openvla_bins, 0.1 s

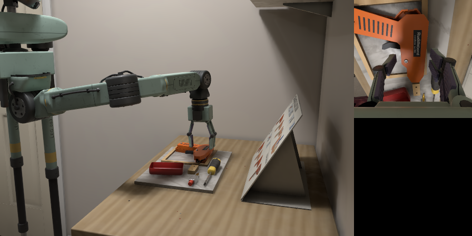R 94 98 1354, 5 98 19, 93 2 -37, 70. Camera 449, 0 -98 -21

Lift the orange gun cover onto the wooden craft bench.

128 131 129 128 128 128 149
